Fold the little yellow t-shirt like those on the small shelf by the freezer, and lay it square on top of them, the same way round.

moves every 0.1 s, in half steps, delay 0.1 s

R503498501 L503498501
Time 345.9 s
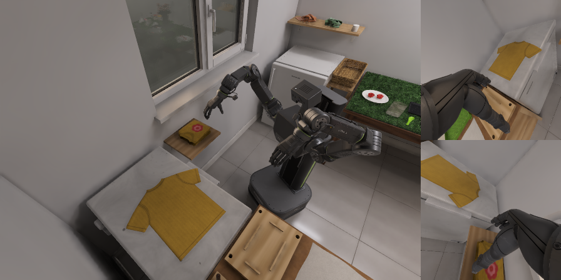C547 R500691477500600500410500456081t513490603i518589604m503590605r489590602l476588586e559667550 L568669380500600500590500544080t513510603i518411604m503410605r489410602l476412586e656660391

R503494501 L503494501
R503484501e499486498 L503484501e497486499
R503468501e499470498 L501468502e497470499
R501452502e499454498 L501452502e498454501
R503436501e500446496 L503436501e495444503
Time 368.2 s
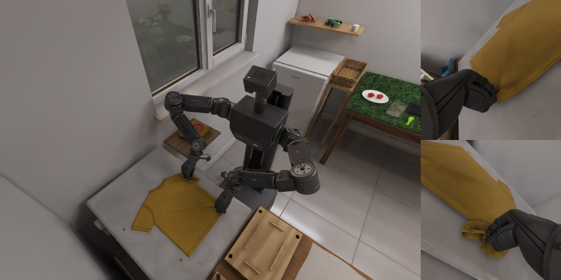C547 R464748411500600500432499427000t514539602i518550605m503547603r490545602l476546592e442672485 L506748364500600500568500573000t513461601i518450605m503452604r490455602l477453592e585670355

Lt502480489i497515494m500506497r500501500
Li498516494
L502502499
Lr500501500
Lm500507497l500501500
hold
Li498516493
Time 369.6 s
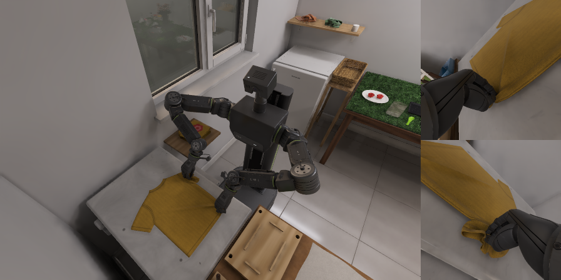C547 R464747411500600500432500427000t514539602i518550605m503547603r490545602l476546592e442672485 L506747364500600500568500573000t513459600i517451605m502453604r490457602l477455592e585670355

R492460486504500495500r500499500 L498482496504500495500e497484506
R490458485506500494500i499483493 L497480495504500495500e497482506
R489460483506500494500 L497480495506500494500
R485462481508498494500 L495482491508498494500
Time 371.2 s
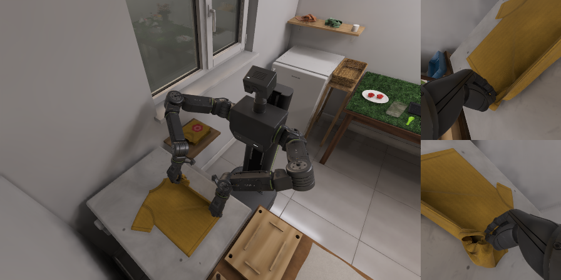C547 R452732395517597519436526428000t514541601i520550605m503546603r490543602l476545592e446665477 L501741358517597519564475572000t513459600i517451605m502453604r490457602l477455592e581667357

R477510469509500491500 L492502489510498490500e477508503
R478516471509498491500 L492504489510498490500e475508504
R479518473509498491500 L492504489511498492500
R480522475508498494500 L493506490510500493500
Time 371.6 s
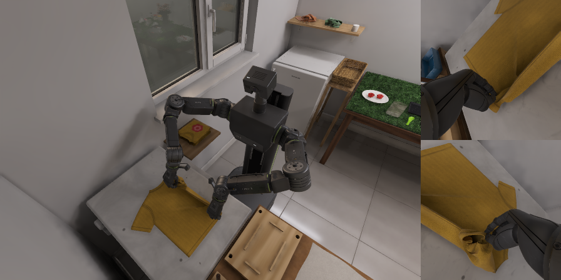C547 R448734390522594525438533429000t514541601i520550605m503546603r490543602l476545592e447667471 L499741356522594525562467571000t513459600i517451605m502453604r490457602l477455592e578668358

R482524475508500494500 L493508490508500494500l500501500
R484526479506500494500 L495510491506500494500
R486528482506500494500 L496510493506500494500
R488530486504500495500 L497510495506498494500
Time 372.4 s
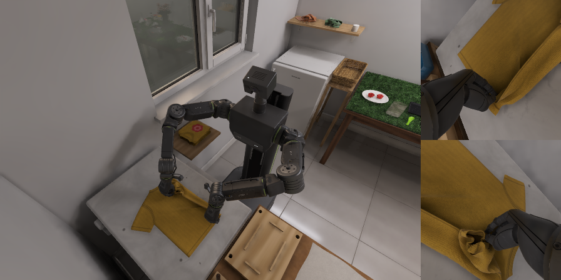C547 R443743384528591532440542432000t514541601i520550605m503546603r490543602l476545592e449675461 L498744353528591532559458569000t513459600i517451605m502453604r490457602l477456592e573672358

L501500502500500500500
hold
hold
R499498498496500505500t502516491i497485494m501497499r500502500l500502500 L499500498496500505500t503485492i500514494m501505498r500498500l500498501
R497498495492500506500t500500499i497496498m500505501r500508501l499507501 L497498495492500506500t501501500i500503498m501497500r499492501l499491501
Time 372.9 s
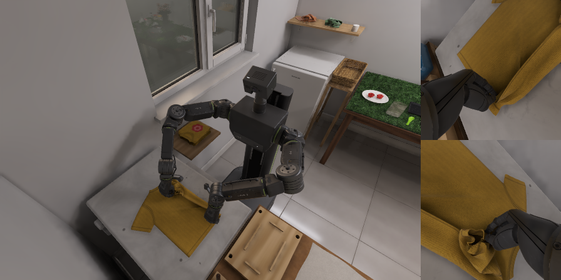C547 R443744384528591532440542432000t514541601i520550605m503546603r490543602l476545592e449675460 L497744353528591532559458568000t513459600i517451605m502452604r490457602l477456592e573672358

R494498494489500508500t499481503i498509500m500512501r500517501l499514501 L496498493490500510500t500520504i500490500m501488501r500483501l499483501
R494498492488500511500t499474504i498513500m500516502r500514500l500516500 L494498492486500512500t499526504i500485500m501486501r500486500l500486500
R494498492486500512500t499474503i499514500m500513501 L494498492486500512500t499524503m500487501l501491500
R494498492486500512500t499486501i500507500r500507499l501507499 L493498490486500512500r500493499l501493499
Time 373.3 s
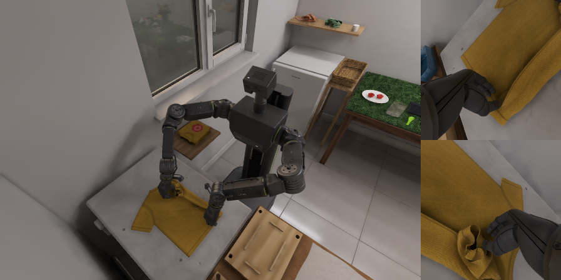C547 R442744382523594527438535429024t513523604i518560605m503559605r490559603l476560592e448675461 L496744352523594526562465571024t513477604i517441605m503441605r489442603l476440593e574672358

R494498492486500512500t500496500l501504499 L494498489486500512500t500505500m500497500
R494498492486500512500 L494500489486500512500t500501500
R493498490486500512500i500499500 L494500489486500512500
R493498490486500512500 L494500492486500512500e501492502
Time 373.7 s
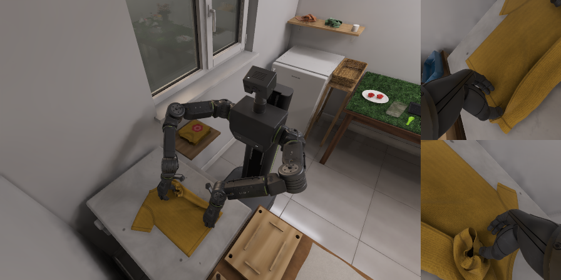C547 R440744381517597519436526427037t513515605i518564605m503564605r490564602l477566591e448674463 L495744350517597519563475573037t512485604i518436605m503436606r489436602l477434592e575671358

R494498489486500512500 L494500492486500512500
R494498492486500512500 L494500492486500512500
R495498491484500513500 L494500492486500512500
R494498492486500512500 L495498491486500512500
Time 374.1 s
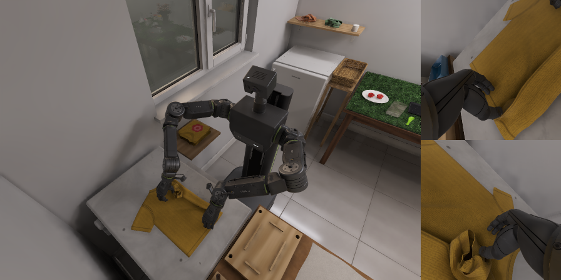C547 R439744379510599512435516426036t513515605i518563605m503564605r490564602l477566591e448673464 L493745348510599512565484574036t512485604i518436605m503436605r489436602l477434592e575670358

L496498493
hold
R500498500496500502500
hold
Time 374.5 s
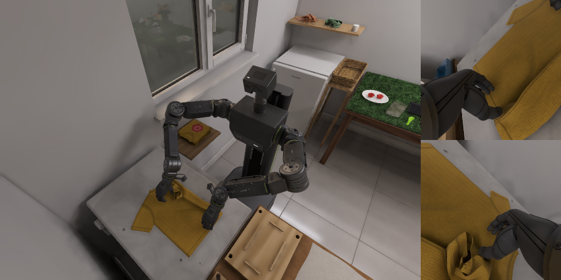C547 R438744377506600507435509425036t513515605i518563605m503564605r490564602l477566591e447673464 L492745346506600507565491575036t512485604i518436605m503436605r489436602l477434592e576669358

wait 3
R503500501
hold
R503496501 L501496502498498501500
R504482503496498505500 L502488504496496505500
R502468504492494506500 L502478504490496507500
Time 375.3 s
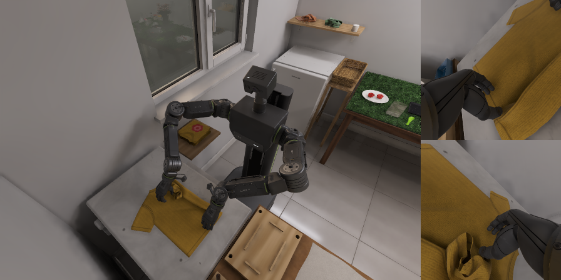C547 R438744377506600506435509425036t513515605i518563605m503564605r490564602l477566591e447673464 L492745346506600507565491575036t512485604i518436605m503436605r489436602l477434592e576669358

R503458505490492510500 L505472504490494510500
R506456506489494508500t500503500i500497500m500497500r500497500l500497500e500476521 L506472506490494510500t500497500i500503500m500503500r500503500l500503500
R516464514492496506500t500507499m500498500 L507478510t501493500m500502500r500506500l500506500
R527474522t500501500i500499500m500499500r500500501 L512488514t500499500i500501500m500501500r500503500l500502500
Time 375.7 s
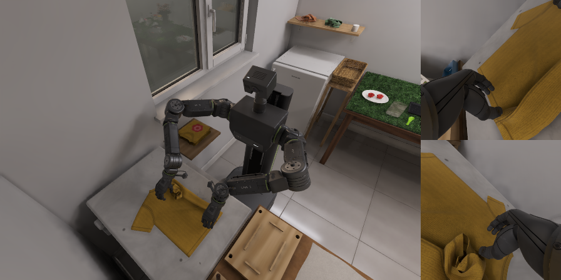C547 R438738378501600502437502423035t513516605i518563605m503563605r490564602l477565591e447670467 L492741347501600502563498577035t512485604i518437605m503436605r489437602l477435592e577667358

R538480534t499500500i500499500m500499500r500499500 L517492518t500496500i500502500m500502500r500503500l500503500e506488503
R545482537t500499500r500499500 L518494522t500501500i500501500r500498500l500499500
R546484539 L519494524
R538486534m500499500 L516496521r500498500
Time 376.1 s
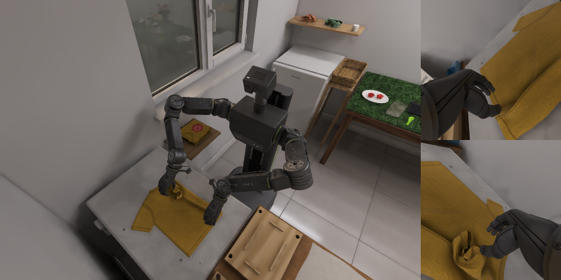C547 R443735381500600500437500422030t512518605i518561605m503562605r490562602l477563591e447667472 L494739349500600501562500578028t513480604i518439605m503439605r489441602l477439592e579665358

R526492523 L512498514
hold
hold
hold
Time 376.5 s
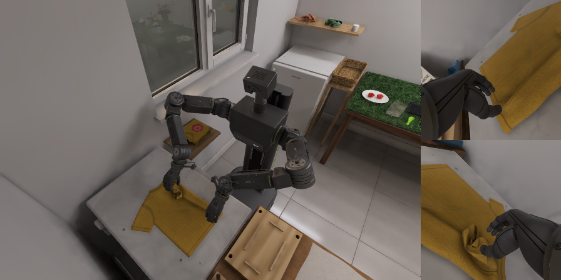C547 R448733386500600500437500422030t513518604i518560605m503561605r490561602l477563591e446665475 L496739351500600501562500578029t513482604i518440605m503440605r489439602l477438592e580664358

R505502509496500505500t500501500i500499500m500499500r500499500l500498500 L501502502
R506506515490500507500t500506500i500494500m500493500r500493500l500492500e489516517 L503506501
R509512525486500512500t500511500i500488500m500488500r500488500l500488500e483528527 L503510501
R509516529482500514500t500505500i500495500m500496500r500494500l500495500e479534534 L503512501
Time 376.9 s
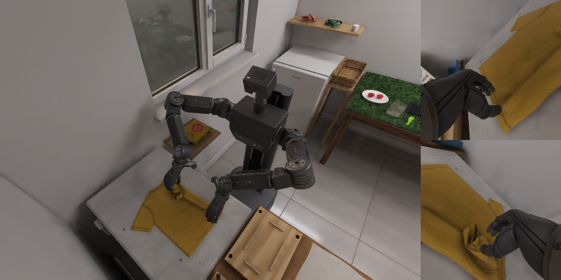C547 R448734387497600497437496422023t513521604i518557605m503557605r490557602l476558591e446666476 L496740351500600501562500578029t513482604i518440605m503440605r489439602l477438592e580665358

R512518535479500516500t501509498i500496499m500498499r500494500l501495500 L503514501
R513520536475500518500t500501500i500497500m500497500r500498500l501498500 L503516501
R513520536475500518500t500503500i500496500m500495500r500497500l500497500 L504518503
R512520535477500517500 L504520503
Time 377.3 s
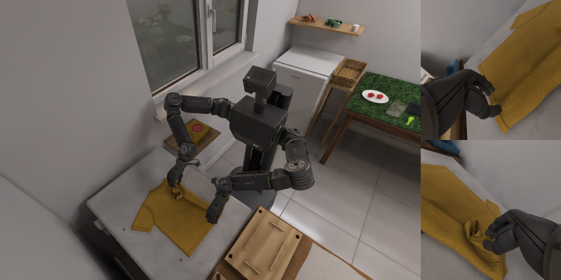C547 R449737391488598486438482423009t513529604i518550605m503551605r490550602l477552591e443671482 L496742351500600501562500578029t513482604i518440605m503440605r489439602l477438592e580666358

R510518531479500516500t500508498i500495499m500498499 L503518501
R510516527482500514500t502518493i499490496m500496498r500494500l500494500 L503516501e497520495
R508514519t500501500i500499500m500499500r500498500l500498500 L503514501e501522493
R507514510t500504499i500498499m500498500r500495500l501495500 L503512501t500498500i500502500m500502500r500503500l500502500e502524492
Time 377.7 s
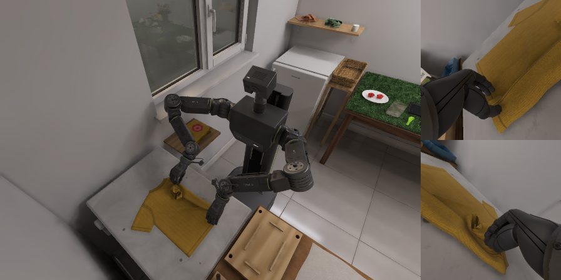C547 R450740396480595475441467426000t513537602i517545604m503546604r489546602l476547592e441677487 L497746352500600501562499578029t513482604i518440605m503440605r489439602l477438592e579669357

R505516504t500493503i500503501m500502501r500503500l501503500 L503508501498500501500t500495499m500502499r500506500l500506500e501520493
R503520501t500495502 Lt500498500m500502500r500502500l500502500e500514496
R501522502l500504500 Lt500497500i500501500m500501500r500505500l500505500
R501524502 Lt501490498i500506499m500503499
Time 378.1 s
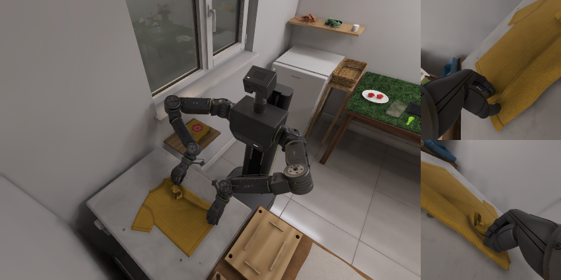C547 R451743396479594474441467427003t513532604i517548605m503548605r489548602l477549592e440678487 L497747351500600500562500578024t513479604i518441605m503442605r489443602l476441592e580671356

R501522502 Lt500497500i500504500m500504500
R503518501t500497500i500503500m500503500r500503500l500503500 Lt500498500i500504500m500504500r500504500l501504500
R498510496506500494500 Lt499500501i500503500m500504500
R497504495515500490500t500497500e500502496 Li500504500m500505500r500505500l500504500
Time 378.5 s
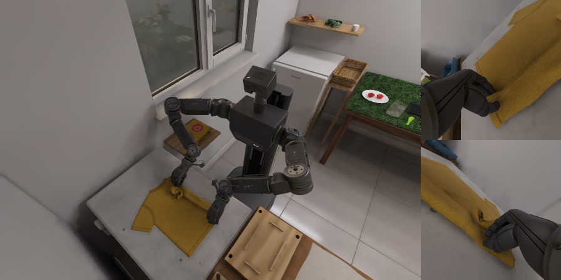C547 R451746396479594474441467427006t513530604i517549605m503549605r489550602l477552592e440680486 L497747351500600500562500578016t513474604i518446605m504446605r489447602l477446592e580671356

R494502492518500486500t500493500i500504500m500504500r500503500l500503500 Lt500498500i500504500
R494500492518500486500i500503500m500503500 Lt500497500i500504500m500504500r500505500l500505500
R495500491514500488500t500489500i500505500m500505500r500505500l500505500 Lt500496500i500504500m500505500r500505500l500506500
R495498491511500492500t500490501i500503500m500503500r500503500l500503500 Li500504500r500505500l500506500
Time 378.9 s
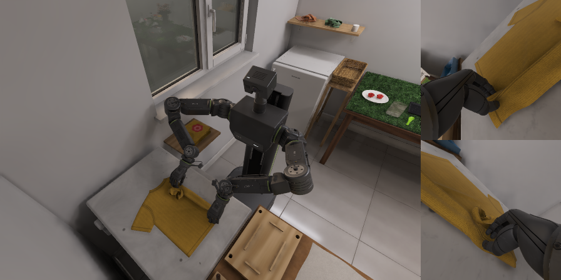C547 R450747395486597483439478424013t513527603i517553605m503553605r489553602l477555592e440680485 L497747351500600500562500578009t513472604i518451605m504451605r489453602l477451592e580671356

R495500491510500493500t499487501i500505500m500505500r500506500l500506500 Lt500496500i500504500m500505500r500505500l500506500
R494500492508500494500t500489501r500504500l500504500 Lt500496500i500505500m500505500r500505500l500506500
R496500493506498494500t500487500i500506500m500506500r500506500l500506500 Lt500495500i500505500m500505500r500505500
R496500493506500494500i500504500m500504500r500503500l500503500 L502498499t500494500i500506499m500506500
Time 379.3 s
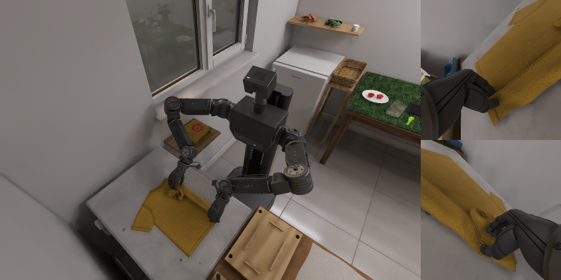C547 R449746394490599488438484423027t512518604i517558605m503559605r489559602l477561592e441678483 L497747351500600500562500578002t513470605i518454606m503456606r489459602l476458592e580671356

R497502495t500487500i500506500m500505500r500505500l500505500 L499498498t500493499i500507498m500506499
R494500494505500497500m500504500r500504500l500504500 L498498496t500490497i499506498m500504498
R494500494t500489500i500505500m500505500r500506500l500505500 L497498495t502477491i498513495m501507496
R494502494504500498500i500504500m500505500r500505500l500504500 L496498493t504467484i497518492m501510494
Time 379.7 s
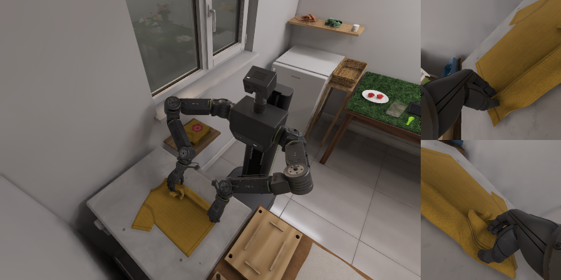C547 R448746393493599491438488423044t513508604i517565605m503564605r489565602l477567592e441677482 L496746351500600500562500578001t513470606i518456606m503457607r489461602l476460592e580671356

R494502494t500492500i500505500m500505500r500505500l501503500 L494498492t504465481i498520490m501512493
R495502496504500498500t500492500i500506500m500506500r500505500l500506500 L493498490
R495502496i500505500r500505500l501503500 L494496492
R495502496502500499500t500493500i500506500m500505500r500505500l500505499 L496496493
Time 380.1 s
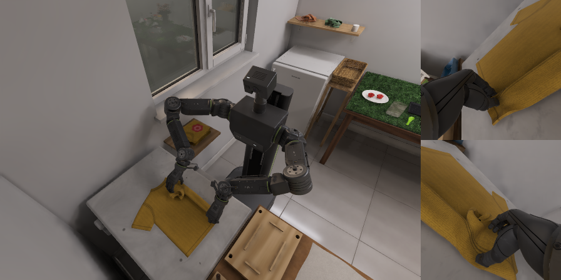C547 R447746392494600493438491422057t513501604i517570605m503571605r489571602l477573592e441677481 L495746349500600500562500578000t513469605i518456606m505457607r489461602l476460592e579671356

R494502494502500499500i500505500m500504500r500504500l500504499 L498498496
R496502493t500494499i500506500m500505500r500504500l499505499
R496502493i500506500m500504500r500504500l500504499
R497502495500500500500t500495499m500505500r500505500l500503499
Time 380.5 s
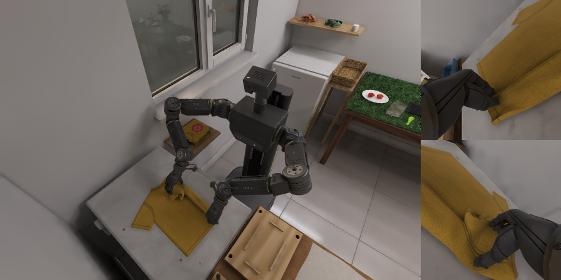C547 R446747391495600494438492422068t513496604i517577605m503576605r489577603l477578591e442677480 L495746349500600500563500578000t513469605i518456606m505457607r489461602l476460592e579672356

R495502496t500496500i500503500m500504500r500505500l500503499
R495500496502500499500i500502500m500504500l500503499
R495500496t500496500i500504500m500504500r500504500l500504498
R496502493t500497500
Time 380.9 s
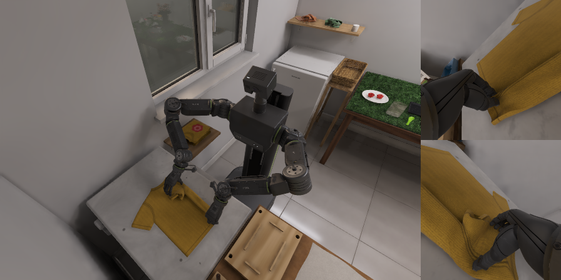C547 R445747390496600495438493422077t513492604i517581605m503581605r489582603l477582589e442677479 L495746349500600500562500578000t513469605i518456606m505457607r489461602l476460592e579672356

R496502493500500500500t500496499i500504500m500505500r500505500l500504498
R497502495t500498499i500503500
R495500496500500500500t500497498i500504499m500505500r500505499l500505497
R495500496i500503499
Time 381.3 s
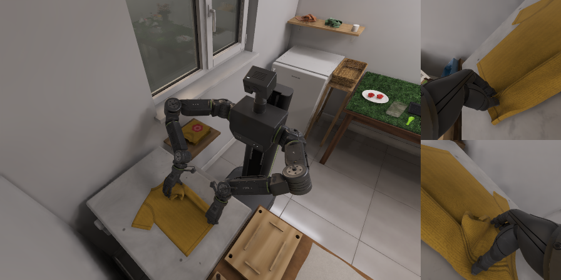C547 R445747389496600495438494422081t513487602i518586605m503587605r489587603l477585587e442677478 L495746349500600500562500578000t513469605i518456606m505457607r489461602l476460592e579672356

hold
R499500498t500501501l499502499
Rt500504502
Rt500506502
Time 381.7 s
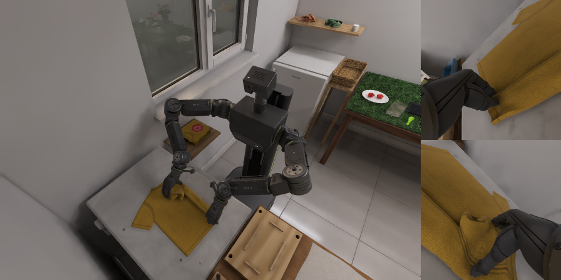C547 R444747388496600495438494422081t513485601i518589604m503589605r489590602l477587586e442677477 L495746349500600500562500578000t513469605i518456606m505457607r489461602l476460592e579672356

Rt500507502
Rt500506502
Rt500506501
Rt500506501
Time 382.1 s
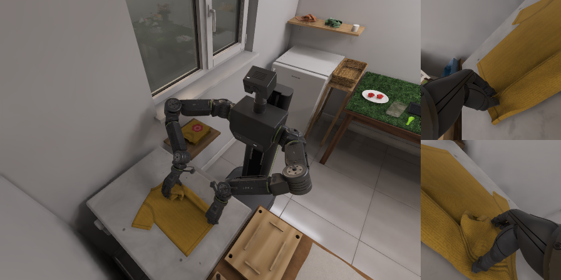C547 R444747388496600496438494422081t513490603i518589604m503589605r489590602l476588586e442677477 L495746349500600500562500578000t513469605i518456606m505457607r489461602l476460592e579672356

hold
hold
hold
Rt500502500
Rt500501500
hold
hold
hold
hold
hold
hold
hold
hold
hold
hold
Rt501501500
hold
hold
hold
hold
hold
hold
Rt500501500
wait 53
R502490499 L498498496t503468484i498518492m499511494r500499500l500499500
R503480501 L496496493t501482492i499507497m498502497r500493500l499494501
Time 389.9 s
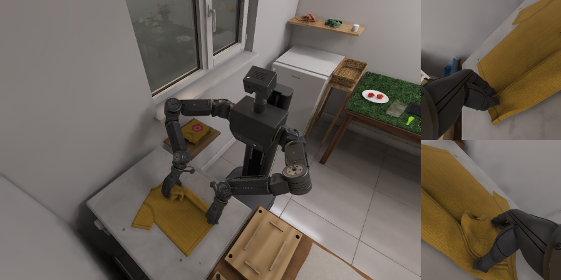C547 R444747388496600496438494422081t513493603i518589604m503589605r489590602l476588586e442677477 L495746349500600500562500578000t513469605i518456606m505457607r489461602l476460592e579672356

R503472501 L493496490t500501498i500492500m499492498r500488501l499487501
R501468502t500498501 L492496489t499510499i500492499m499489499r500483500l500483500
R501466502t500497501 L493496490t499512500i500489499m500488499l501488499
R500468500t499507502i500497501m501497500r500496500l500498501 L492496489i500490499
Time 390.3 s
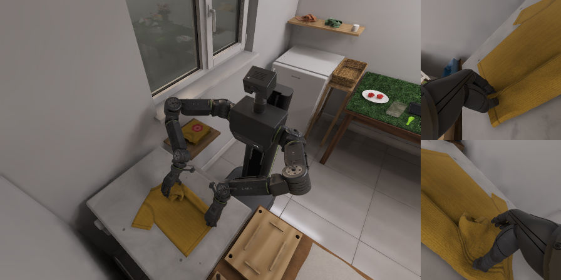C547 R444744388496600495438494422081t513493603i518589604m503589605r489590602l476588586e442675478 L493746347500600500562500578006t513470604i518451606m504450605r489450603l475448593e578672356

R499474494504500498500t500516501i500492501m501492500r500490500l501494503 L492496489t500503500i500495500m500497500l501497499
R496482488504500495500t500514500i500488501m500488500r500487500l501492504 L492496489
R492490481508500494500t500509499i500488500m500488500r500487500 L492496489
R492492477510500493500t500509500i500490500m500488500r500487500l500494503 L492496489
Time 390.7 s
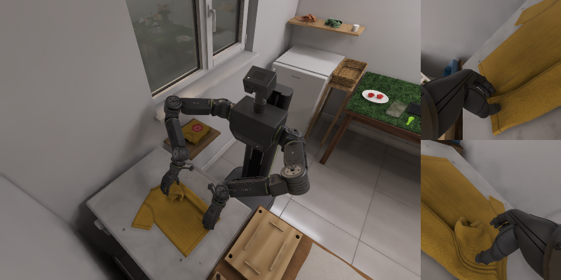C547 R444740387497600497438496422064t513504605i517580606m504582605r489580602l477583588e443673478 L492745345500600500562500578023t512479604i518443605m504443605r489443602l477442592e577672356

R490492473511500492500t500509500i500489500m500488500r500487500l500492502 L491490487
R489490470513500491500t500509500i500489500m500488500r500489500l500490502 L490484485
R488490468513500491500i500490500m500495500r500495500l500489501e517492455 L488476482
R489490467513500491500i500495500m500495500r500497500l500494500 L483472477
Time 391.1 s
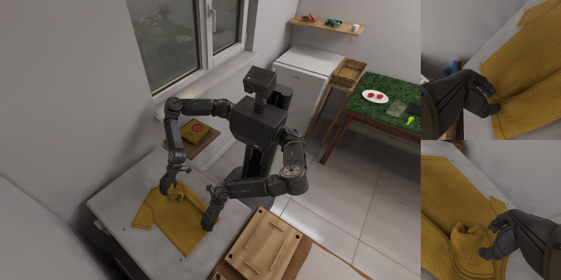C547 R442739383502600503437503422039t513514604i517567606m503566605r489565602l477573592e444673473 L490744343500600500563500578022t513478604i518443605m504443605r489443602l477441591e576673357

R490490469513500491500t500502500m500499500r500498500l500494500 L482468475
R491490471510500490500t501512498i500494499m500495499l500496500 L480468475
R491492475509500491500t500501500i500498500m500499500 L482470478
R492494481508500494500t500508498i500494499m500496499 L485474481e483494507
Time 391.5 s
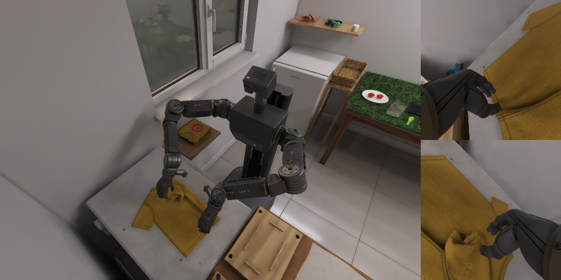C547 R440737378508599510438513423029t513520604i517560605m503562605r489561602l477564592e447672466 L487740339500600500562500578022t513478604i518443605m504443605r489443602l477441591e575672357

R496496488t499495501i500502500m500500501 L492482489
hold
hold
hold
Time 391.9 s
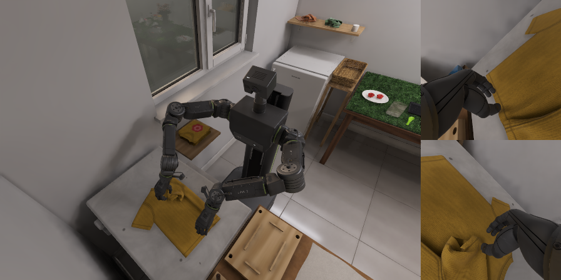C547 R439737376511599513438517423026t513521604i517559605m503560606r489561602l477563592e448673463 L485737337500600500562500578022t513478604i518443605m504443605r489443602l477441591e573671358

Ri500501500
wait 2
R503504501t501503499i500499500m500498499r500498500l500498500
R505508502t501508499i500497500m500497499
R508516502t500502500i501500500m500499500
R508520502t500506499i500497500m500498500
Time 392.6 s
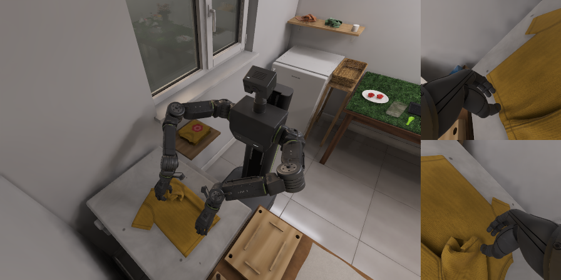C547 R439737376511599513438517423026t513521604i517560605m504559605r489560602l477562592e448673462 L485737337500600500562500578022t513478604i518443605m504443605r489443602l477441591e573670358

R510524502t500497500i500499500m500500501
R511526503i500499500m499500500
R511526503t500496501i500501500m500501500
R511526503
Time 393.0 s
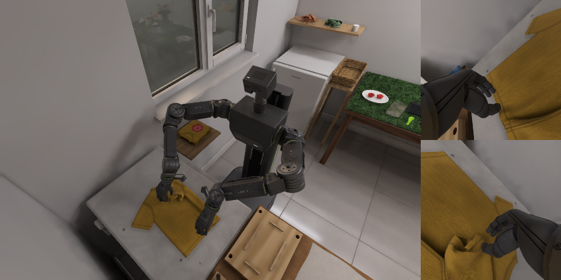C547 R440741376511599513438517423023t513522604i518558605m503558606r489559602l477561592e448675462 L485737337500600500562500578022t513478604i518443605m504443605r489443602l477441591e573670358

R508522502
R508518502
R505512502
hold
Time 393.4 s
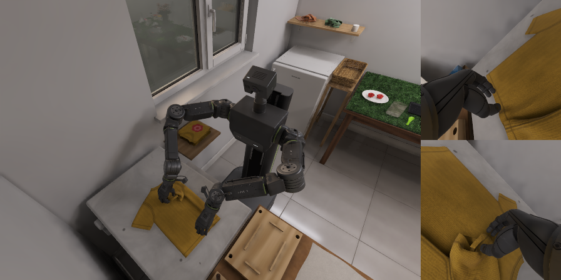C547 R441745376511599513438517423026t513520605i518559605m503559605r489559602l477561592e448676461 L485737337500600500562500578022t513478604i518443605m504443605r489443602l477441591e573670358

hold
Rt500502500i500498500m500497500r500498500l500497500
Rt500505499m500499500r500494500l500494500
R500498500t501512497i500495499m500497499
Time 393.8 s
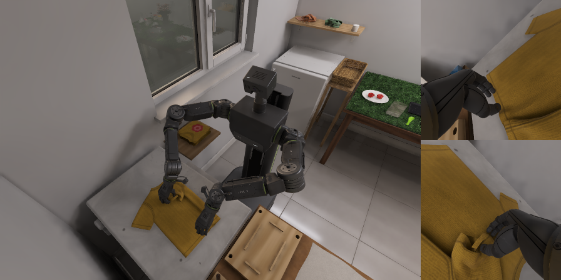C547 R442746376511599513438517423025t513521605i518558605m503559605r489559602l477560592e448677461 L485737337500600500562500578022t513478604i518443605m504443605r489443602l477441591e573670358

Rt500502500i500499500m500499500r500498500l500498500
Rt501508498i500496499m500497499r500498500l500497500
Rt501516494i499491497m500494498r500498500
R500498500t503526488i499485495m500491497r500497500l500497500
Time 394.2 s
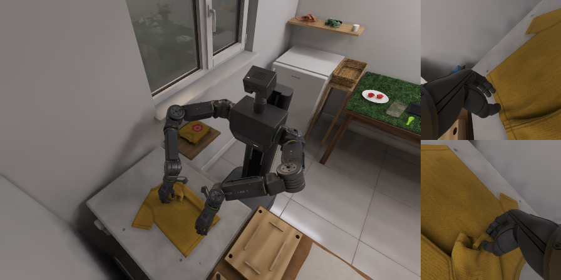C547 R441746376511599513438517423015t513527603i518555605m504556605r489554602l477555592e448677461 L485737337500600500562500578022t513478604i518443605m504443605r489443602l477441591e573670358

Rt502520490r500497500l500498500
Rt502514493i500490497m500495499r500497500l500498500
R500498500t502514493i500488496m500496499r500497500l500497500
R499498498i500487496m500496499
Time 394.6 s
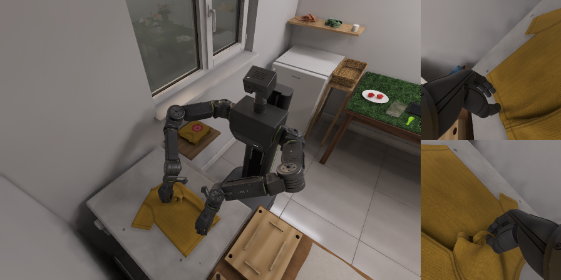C547 R441746376511599513438517423000t514540599i517551604m503549603r489550602l477552592e448677461 L485737337500600500562500578022t513478604i518443605m504443605r489443602l477441591e573670358

Rt502515492i500486495m500495498r500497500l500497500
hold
Rt502516492i499485495m501495499r500498500l500498500
hold
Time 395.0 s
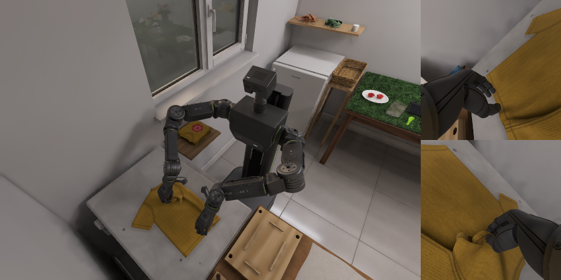C547 R441746375511599513438517423000t514541600i519550605m503547603r489547602l476549592e448677461 L485737337500600500562500578022t513478604i518443605m504443605r489443602l477441591e573670358

Ri498485494m501495499r500499500
Rt502517491i498484494m500494498r500498500l501498500
R501492502i498483493
R499484503t502518490m500493497r500498500
R497476504l500498500
R496474505r500499500
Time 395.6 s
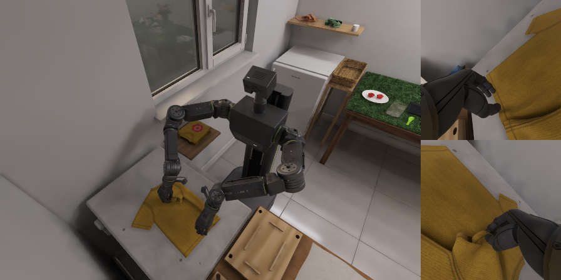C547 R441745375511599513438517423000t515541600i520550605m504546604r489544602l477546592e448677461 L485737337500600500562500578022t513478604i518443605m504443605r489443602l477441591e573670358

R496474505
R496474505
R496474505
R496474505
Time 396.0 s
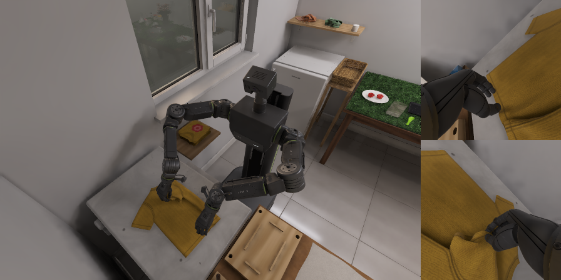C547 R440741376511599513438517423000t515541601i520550605m504545604r489543602l477544592e448675462 L485737337500600500562500578022t513478604i518443605m504443605r489443602l477441591e573670358

R493482504504500498500
R492494502506500494500
R488504499511500492500
R486508499513500491500
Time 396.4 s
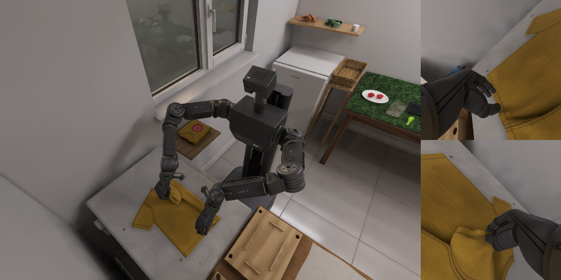C547 R439738376512598515439519423000t515541601i520550605m504545604r489543602l477544592e448674462 L485737337500600500562500578022t513478604i518443605m504443605r489443602l477441591e573670358

R483510498515500490500
R483510498514500488500
R484510500512500489500
R487508500511500492500
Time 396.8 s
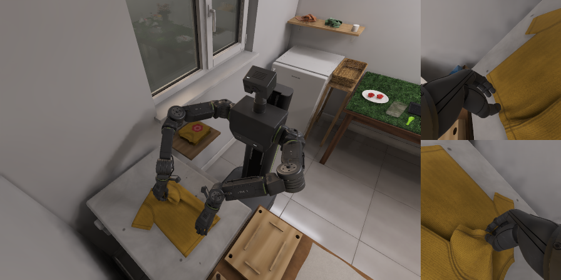C547 R436740376517596522440528425000t515541601i520550605m504545604r489543602l477544592e449677458 L485737337500600500562500578022t513478604i518443605m504443605r489443602l477441591e573670358

hold
R497500499504500498500t501518490
R501500502
hold
